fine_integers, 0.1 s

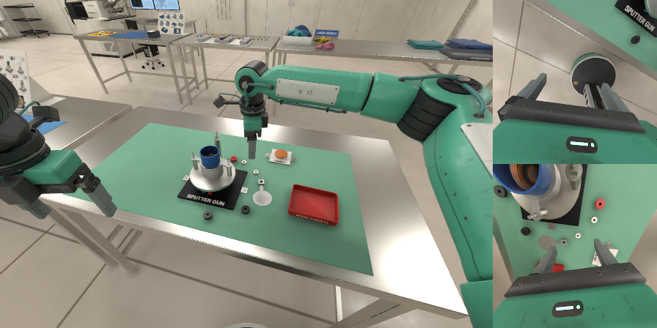R 625 -32 128, -1 1 -100, 100 1 -1, 75. L 347 299 207, 0 0 -100, 0 -100 0, 110. Camera 138 -1 503, 74 -2 -68, -3 -100 0
62493,-3175,12847,-22018,-22259,27,7485,34659,29931,20689,31415,15,-28,11000

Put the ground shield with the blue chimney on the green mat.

61404,-21,17153,-20412,-23741,62,8951,34669,29941,20685,31421,15,-13,11000
